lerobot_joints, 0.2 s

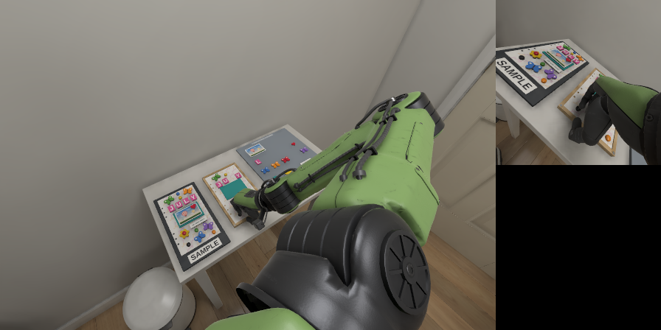R joints -54 87 135 -44 92, 313 -308 9, -1 7 -100, 100 -7 -2, 12, tips 18 28 106, 17 66 108, 7 43 74, -10 40 66. Torso joints 679. Base. Head -51 48. Camera 99 -61 624, 42 -52 -75, -78 -63 0
{"j1.pos": -54.0, "j2.pos": 86.6, "j3.pos": 134.8, "j4.pos": -43.9, "j5.pos": 92.4, "grip.pos": 12, "thumb_x.pos": 17.6, "thumb_y.pos": 28.1, "thumb_z.pos": 106.3, "index_x.pos": 17.3, "index_y.pos": 66.0, "index_z.pos": 107.9, "middle_x.pos": 6.6, "middle_y.pos": 43.3, "middle_z.pos": 74.2, "ring_x.pos": -10.1, "ring_y.pos": 40.5, "ring_z.pos": 65.9, "t1.pos": 678.7, "forward.pos": 0.0, "left.pos": 0.0, "turn_left.pos": 0.0, "pan.pos": -51.2, "tilt.pos": 48.2}

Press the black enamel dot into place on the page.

{"j1.pos": -53.9, "j2.pos": 85.8, "j3.pos": 134.5, "j4.pos": -43.3, "j5.pos": 91.7, "grip.pos": 12, "thumb_x.pos": 17.5, "thumb_y.pos": 27.9, "thumb_z.pos": 106.3, "index_x.pos": 17.4, "index_y.pos": 66.0, "index_z.pos": 107.3, "middle_x.pos": 6.6, "middle_y.pos": 43.3, "middle_z.pos": 74.3, "ring_x.pos": -10.1, "ring_y.pos": 40.5, "ring_z.pos": 66.0, "t1.pos": 678.7, "forward.pos": 0.2, "left.pos": 0.0, "turn_left.pos": 0.0, "pan.pos": -51.1, "tilt.pos": 48.2}
